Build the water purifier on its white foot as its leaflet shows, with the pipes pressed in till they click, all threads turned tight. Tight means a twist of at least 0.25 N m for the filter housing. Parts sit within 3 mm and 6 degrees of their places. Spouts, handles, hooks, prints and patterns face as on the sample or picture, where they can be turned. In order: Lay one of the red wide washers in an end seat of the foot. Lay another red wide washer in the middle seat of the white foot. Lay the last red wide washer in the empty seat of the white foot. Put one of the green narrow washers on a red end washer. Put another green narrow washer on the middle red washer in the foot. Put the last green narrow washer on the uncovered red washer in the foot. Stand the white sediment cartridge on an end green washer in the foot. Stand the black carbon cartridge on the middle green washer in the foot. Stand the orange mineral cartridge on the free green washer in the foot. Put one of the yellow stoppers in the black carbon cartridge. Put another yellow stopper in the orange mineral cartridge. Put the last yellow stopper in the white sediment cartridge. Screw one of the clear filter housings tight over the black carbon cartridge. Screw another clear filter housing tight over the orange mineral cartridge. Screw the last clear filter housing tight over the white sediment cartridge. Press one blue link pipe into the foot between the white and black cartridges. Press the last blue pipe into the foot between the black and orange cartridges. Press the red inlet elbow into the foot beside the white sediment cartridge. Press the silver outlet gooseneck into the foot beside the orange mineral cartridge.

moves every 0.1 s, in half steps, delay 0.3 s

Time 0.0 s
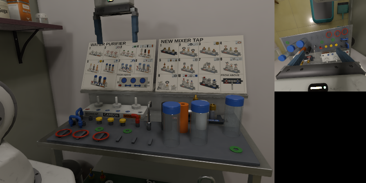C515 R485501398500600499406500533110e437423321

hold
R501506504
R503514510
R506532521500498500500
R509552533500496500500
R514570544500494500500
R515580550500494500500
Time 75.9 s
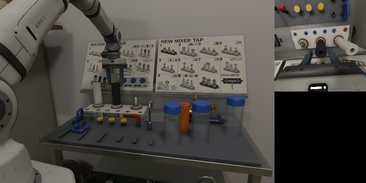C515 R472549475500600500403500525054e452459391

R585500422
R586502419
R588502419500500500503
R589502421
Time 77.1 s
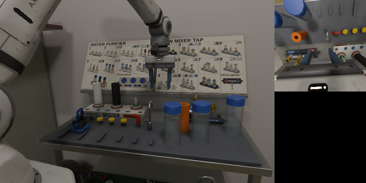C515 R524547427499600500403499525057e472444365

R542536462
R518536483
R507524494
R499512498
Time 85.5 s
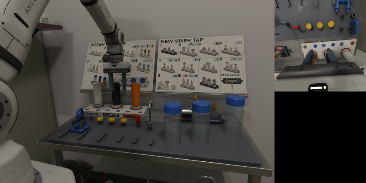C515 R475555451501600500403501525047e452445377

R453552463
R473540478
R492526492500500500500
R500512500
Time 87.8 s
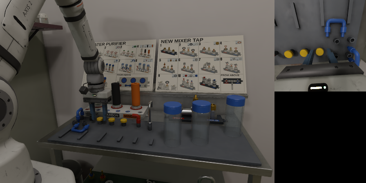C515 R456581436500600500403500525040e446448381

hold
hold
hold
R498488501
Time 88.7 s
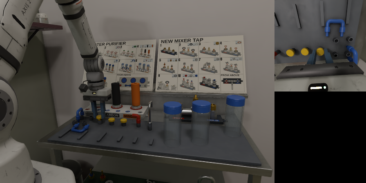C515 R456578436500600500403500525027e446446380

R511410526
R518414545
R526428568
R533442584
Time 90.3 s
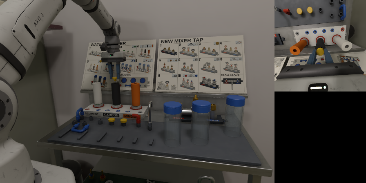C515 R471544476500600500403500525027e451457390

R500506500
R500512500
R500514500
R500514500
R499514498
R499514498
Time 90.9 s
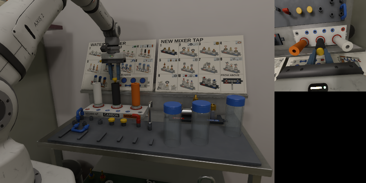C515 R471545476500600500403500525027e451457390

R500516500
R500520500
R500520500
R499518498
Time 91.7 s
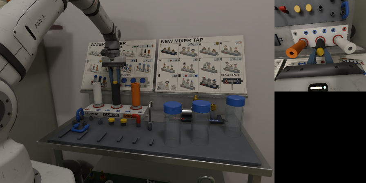C515 R471549476500600500403500525027e452458391

R500508500
R499504498
R499500498
R499498498
hold
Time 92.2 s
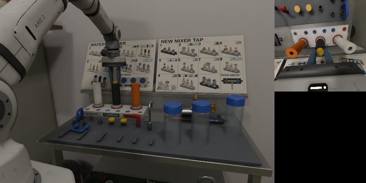C515 R471549476500600500403500525027e452459391

hold
R500498500500500500514
hold
hold
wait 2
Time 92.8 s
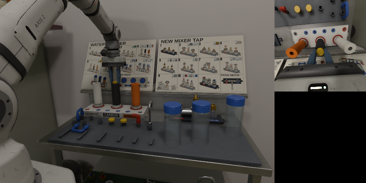C515 R471549476500600500403500525027e452458391

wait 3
R499488498
R501476496
R505468480500494500500
R509472463500486500500
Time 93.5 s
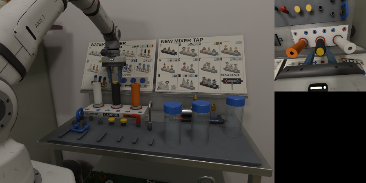C515 R471549476500600500403500525041e452458391

R515502438500478500500
R518536421500474500500
R522556413500470500500
R522560411500470500503
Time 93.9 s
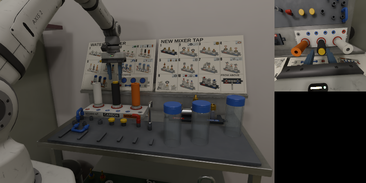C515 R472543472500600500402500521041e451454386

R521560409500470500500
R521560409498470499500
R521560409498470499500
R521558416500472500500
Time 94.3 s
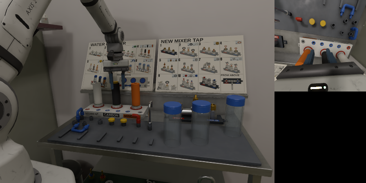C515 R476553454500600500400500500041e453446378

R515552434500478500500
R509546456500484500500
R505534480
R503522495
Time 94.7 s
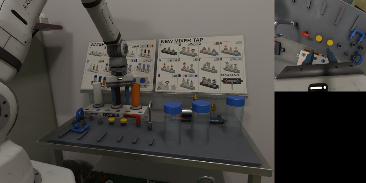C515 R481566435500600500403500478044e457443372

R500510500
R498504501
hold
hold
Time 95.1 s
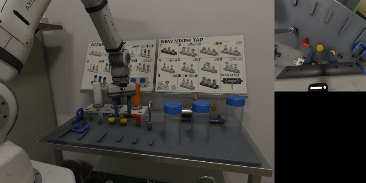C515 R482574429500600500404500471044e459444373

hold
R500508500
R500516500
R500522500
R500522500
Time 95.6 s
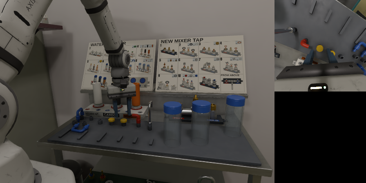C515 R482574429500600500404500471044e459445374

R502520499
R502516499
R500510500
hold
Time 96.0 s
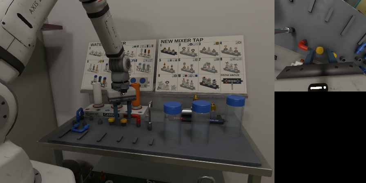C515 R482580429500600500404500471044e460447377

hold
R500498500500500500475
hold
hold
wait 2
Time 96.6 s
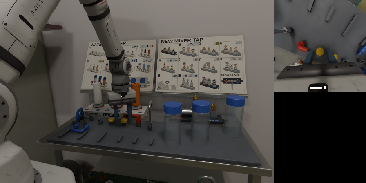C515 R482581429500600500404500471044e461448377

hold
hold
hold
R499490498
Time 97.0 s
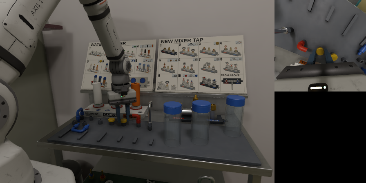C515 R482581429500600500404500471027e461448377

R499476498
R500462500
R501450502
R503432512500504500500
R508416523500508500500
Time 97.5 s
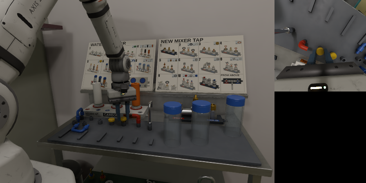C515 R482578429500600500404500471026e460447376

R515412540500516500500
R519416557498524501500
R526428576498530501500
R531438587500534500500
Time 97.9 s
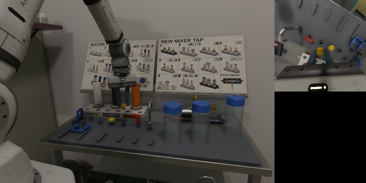C515 R484562432500600500403500475026e457441370

R533444593502536499500
R533448593502538499500
R530456589500536500500
R527468580500532500500
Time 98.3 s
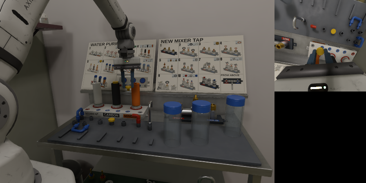C515 R489547449500600499400500498026e458444373

R518498553502520499500
R509522525502510499500
R504526507
R503514503
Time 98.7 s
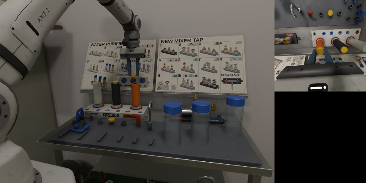C515 R496539467500600499403500523026e462454383

R500508500
hold
hold
hold
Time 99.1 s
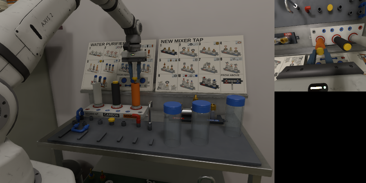C515 R496544469500600500403500525026e463458387

R500504500
R501510502
R501516502
R502516501
R500514500
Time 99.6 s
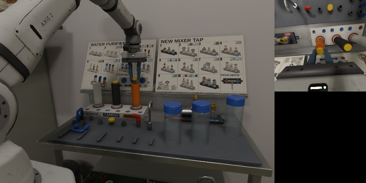C515 R496544469500600500403500525026e463458387

R499514498
R499516498
R500518500
R500518500
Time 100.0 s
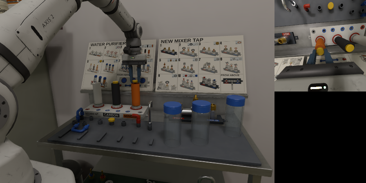C515 R496547469500600500403500525026e463459388

R500518500
R499516498
hold
hold
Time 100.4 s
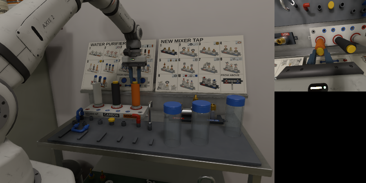C515 R496549469500600500403500525026e464460388

R500512500
R500508500
R499504498
R499500498
R499498498
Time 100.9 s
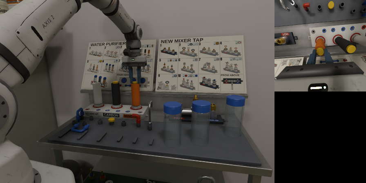C515 R496549469500600500403500525026e464460388

hold
R500498500
hold
R500498500500500500514
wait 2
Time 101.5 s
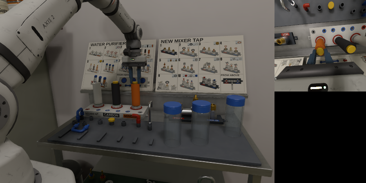C515 R496549469500600500403500525026e464460388

hold
hold
hold
R499490498
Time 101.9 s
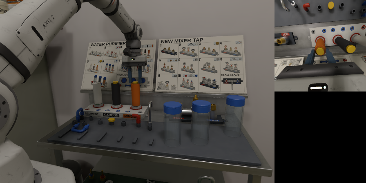C515 R496549469500600500403500525041e464460388

R497478497
R490468486
R478470471500498500500
R464500452500496500500
R452536436500494500500
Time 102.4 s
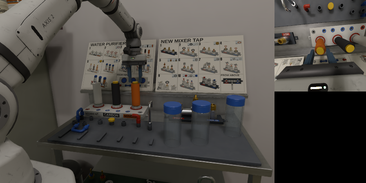C515 R496547469500600500403500525040e463459387

R446558430498494501500
R446562430498494501503
R446562430500494500500
R446560430500494500500
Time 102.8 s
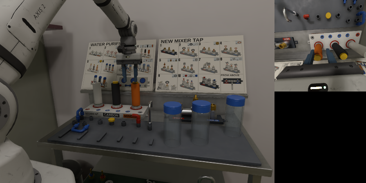C515 R489547459500600500403500523040e459450380

R446558430500494500500
R451558432500494500500
R464552450
R477546469498498501500
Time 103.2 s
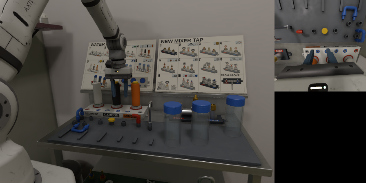C515 R478560444500600500402500518043e454444375

R488534487
R497520495
R499508498
R500504500
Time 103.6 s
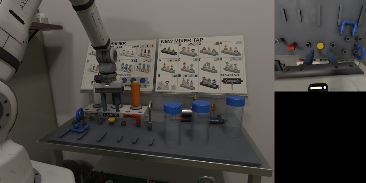C515 R469571433500600500401500515043e452443374

hold
hold
hold
R502506499
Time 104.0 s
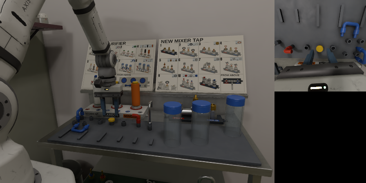C515 R469574432500600499401500515043e452444376

R502516499
R502522499
R500522500
R500520500
R500516500
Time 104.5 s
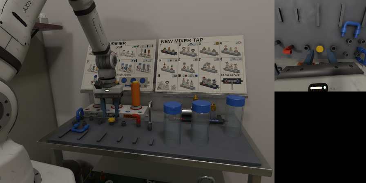C515 R469576432500600499401500515043e452445377

R500510500
hold
hold
R500498500500500500475
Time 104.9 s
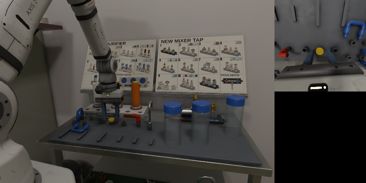C515 R469580432500600499401500515043e453448379

hold
hold
hold
hold
hold
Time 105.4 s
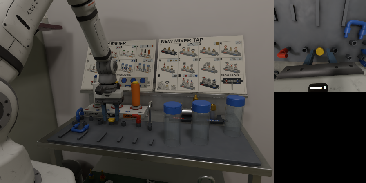C515 R469581432500600499401500515037e453448380

R499500498
hold
hold
hold
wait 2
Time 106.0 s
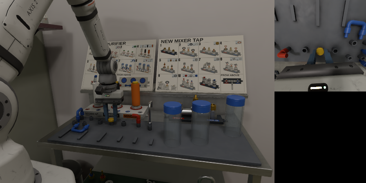C515 R469581432500600499401500515026e453448379

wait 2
R499490498
R498476501
R497458503
R494448510
R486440533500502500500
R474438557500504500500
R463436578500504500500
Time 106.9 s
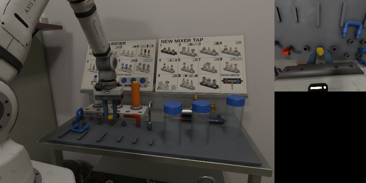C515 R469576432500600499401500515026e452445377

R457436588501504502500
R456436592501506502500
R456438592500506500500
R456438592502506499500
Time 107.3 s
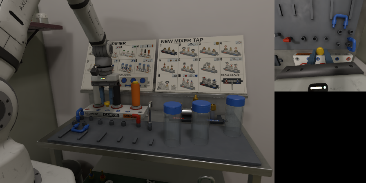C515 R463561446500600499402501518026e447444377

R456436592502506499500
R457438588
R461450581500504500500
R472484559501504502500
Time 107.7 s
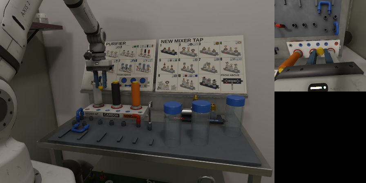C515 R455549464500600499402501522026e443448382

R485516535
R494524516
R499518504
R500508500
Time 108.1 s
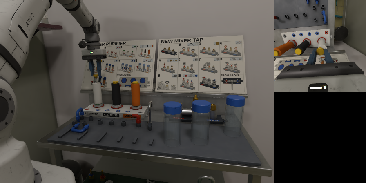C515 R447540480500600499403501525026e440457391

hold
hold
R500506500
R500514500
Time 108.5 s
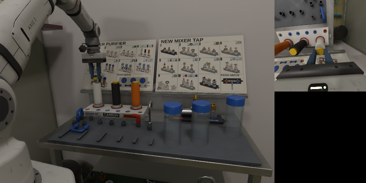C515 R446544482500600500403500525026e440460394

R500518500
R500516500
R501516498
R501518498
